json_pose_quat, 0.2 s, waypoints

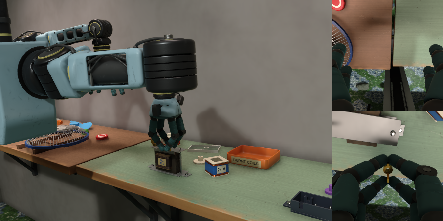R 341 -294 102, 1 0 -100, 15 -99 0, 0, tips 19 -7 131, 19 7 131, -19 7 131, -19 -7 131. L 440 80 226, 0 0 -100, 0 -100 0, 112, tips 19 66 131, 19 -66 131, -19 -66 131, -19 66 131. Base. Camera -332 -894 367, 73 65 -18, 65 -75 -6
{"right": {"position": [0.341, -0.294, 0.102], "rotation": [0.002, 0.997, 0.074, 0.005], "gripper": 0.000, "thumb": [0.019, -0.007, 0.131], "index": [0.019, 0.007, 0.131], "middle": [-0.019, 0.007, 0.131], "ring": [-0.019, -0.007, 0.131]}, "left": {"position": [0.440, 0.080, 0.226], "rotation": [0.000, -1.000, 0.000, 0.001], "gripper": 0.112, "thumb": [0.019, 0.066, 0.131], "index": [0.019, -0.066, 0.131], "middle": [-0.019, -0.066, 0.131], "ring": [-0.019, 0.066, 0.131]}, "base": [0.000, 0.000, 0.000]}

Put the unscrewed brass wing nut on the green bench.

{"right": {"position": [0.312, -0.294, 0.060], "rotation": [0.000, 1.000, 0.004, 0.000], "thumb": [0.019, 0.003, 0.126], "index": [0.019, -0.010, 0.122], "middle": [-0.019, -0.007, 0.124], "ring": [-0.019, 0.007, 0.123]}, "left": {"position": [0.440, 0.079, 0.226]}}
